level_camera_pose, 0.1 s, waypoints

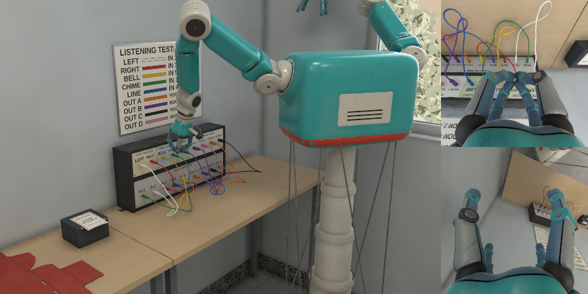R 403 -33 1953, -13 98 12, -91 -7 -40, 126, tips 0 -73 123, 72 0 123, 0 72 123, -72 0 123. L -160 457 1496, -24 94 23, 3 24 -97, 6, tips 0 10 122, 9 0 121, 0 -9 121, -9 0 121. Base. Camera 1485, 0 29 96, 100 1 0
R601492738487598512409493460126t500500500i500500500m500500500r500500500 L460614624476594523503524403006t500500500i500500500m500500500r500500500 B500500500

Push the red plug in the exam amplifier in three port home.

R601492738488599511408493461126 L460620625476594523503525403009t500502502i504500502m500497502r496500502 B499500501
